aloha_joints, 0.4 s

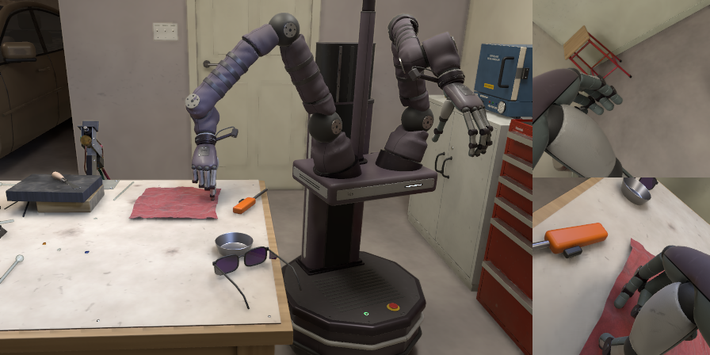R joints 71 2 -18 112 52 47 -106, 143 -617 775, 1 5 -100, 95 -32 -1, 19, tips 15 17 140, 15 66 141, 7 35 80, -9 32 70, -23 32 63. L joints -85 42 -54 94 -9 42 44, 555 -102 993, 0 0 -100, -100 0 0, 114, tips 15 24 137, 21 -109 141, 4 -109 141, -13 -110 136, -28 -111 118. Torso joints 370. Camera 1421 -958 1276, -88 35 -32, 37 93 2
[-1.488, 0.727, -0.935, 1.636, -0.153, 0.734, 0.764, 1.00, 0.015, 0.024, 0.137, 0.021, -0.109, 0.141, 0.004, -0.109, 0.141, -0.013, -0.110, 0.136, -0.028, -0.111, 0.118, 1.231, 0.038, -0.314, 1.961, 0.906, 0.823, -1.851, 0.16, 0.015, 0.017, 0.140, 0.015, 0.066, 0.141, 0.007, 0.035, 0.080, -0.009, 0.032, 0.070, -0.023, 0.032, 0.063, 0.370]

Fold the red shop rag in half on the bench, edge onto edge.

[-1.488, 0.727, -0.935, 1.636, -0.153, 0.734, 0.764, 1.00, 0.015, 0.024, 0.137, 0.021, -0.109, 0.141, 0.004, -0.109, 0.141, -0.013, -0.110, 0.136, -0.028, -0.111, 0.118, 1.207, -0.044, -0.298, 2.083, 0.922, 0.726, -1.822, 0.15, 0.015, 0.018, 0.139, 0.016, 0.066, 0.140, 0.007, 0.035, 0.080, -0.009, 0.032, 0.070, -0.023, 0.032, 0.062, 0.370]
